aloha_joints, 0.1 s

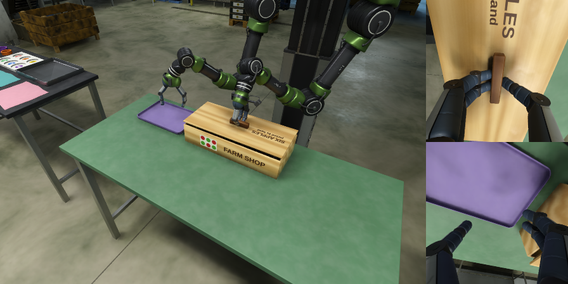R joints 38 5 123 -8 -86 -155, 438 -492 120, 17 7 -98, -48 88 -2, 88, tips 0 -53 145, 12 52 147, -12 52 147. L joints -50 17 111 -30 -99 -142, 433 -119 142, 0 0 -100, 100 1 0, 12, tips 0 14 144, 12 -15 145, -12 -15 145. Torso joints 638. Base. Camera 1253 265 772, -65 -41 -64, -54 84 0
[-0.879, 0.302, 1.939, -0.525, -1.728, -2.479, 0.10, 0.000, 0.014, 0.144, 0.012, -0.015, 0.145, -0.012, -0.015, 0.145, 0.663, 0.080, 2.152, -0.139, -1.504, -2.710, 0.70, 0.000, -0.053, 0.145, 0.012, 0.052, 0.147, -0.012, 0.052, 0.147, 0.638, 0.000, 0.000, 0.000]

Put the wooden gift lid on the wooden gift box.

[-0.869, 0.298, 1.940, -0.505, -1.722, -2.483, 0.00, 0.000, -0.003, 0.136, 0.012, 0.000, 0.138, -0.012, 0.000, 0.139, 0.663, 0.079, 2.152, -0.139, -1.504, -2.710, 0.70, 0.000, -0.054, 0.145, 0.012, 0.051, 0.147, -0.012, 0.052, 0.147, 0.638, 0.000, 0.000, 0.000]
